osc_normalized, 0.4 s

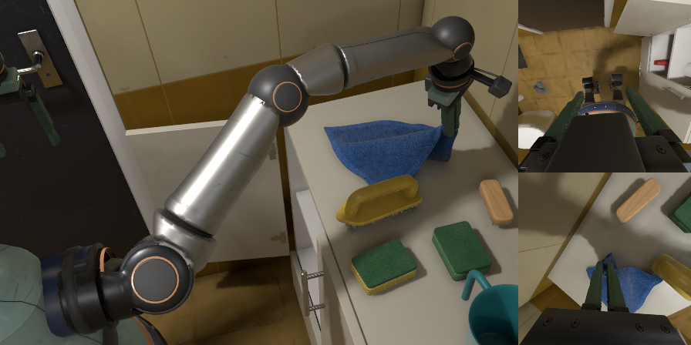R 275 -778 962, 11 -22 -97, -55 80 -24, 7. L 346 -37 1084, 0 0 -100, 0 -100 0, 80. Camera -378 -351 1686, 67 -6 -74, -21 -97 -11

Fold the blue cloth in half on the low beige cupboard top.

[0.013, -0.004, 0.003, -0.017, -0.004, 0.005, 0.84, 0.000, 0.000, 0.000, 0.000, 0.000, 0.000, -1.00]
